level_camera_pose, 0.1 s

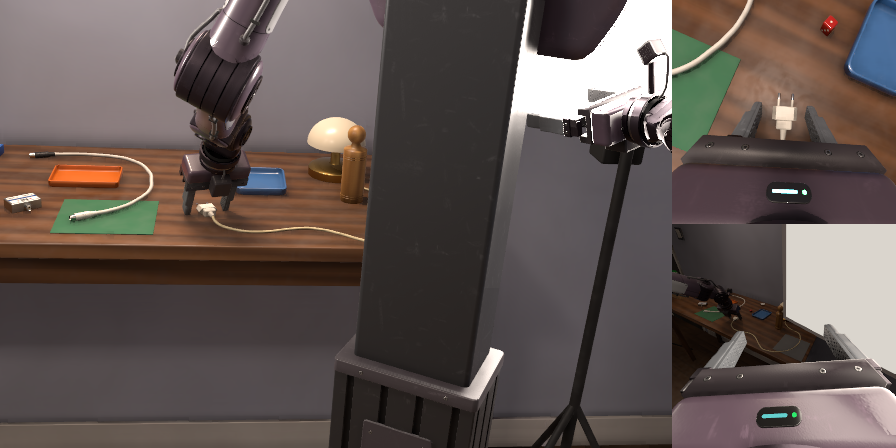R 342 316 1197, -53 16 83, 81 -19 55, 110. L -193 619 1492, -21 87 45, 90 0 43, 60. Base. Camera 635, 3 39 92, 100 -7 0
R586579549447516583581481555110 L452655623479587545590500543060 B500500500

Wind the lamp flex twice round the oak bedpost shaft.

L452655623478587544590500544020
